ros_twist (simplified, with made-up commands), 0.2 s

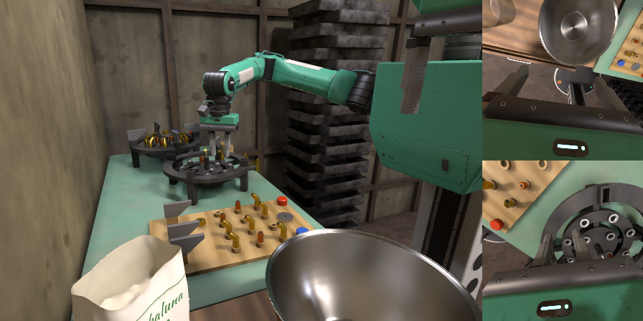R 559 -340 167, 0 -1 -100, 80 -60 1, 33. L 507 277 378, 0 0 -100, 0 -100 0, 110. Base. Camera 828 445 420, -38 -87 -32, -92 40 0

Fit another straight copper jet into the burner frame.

right_twist: {linear: {x: -0.020, y: 0.213, z: -0.113}, angular: {x: 0.00, y: 0.00, z: 0.00}}
right_gripper: {position: 0.033}
left_twist: {linear: {x: 0.000, y: 0.000, z: 0.000}, angular: {x: 0.00, y: 0.00, z: 0.00}}
left_gripper: {position: 0.110}
cmd_vel: {linear: {x: 0.000, y: 0.000}, angular: {z: 0.00}}
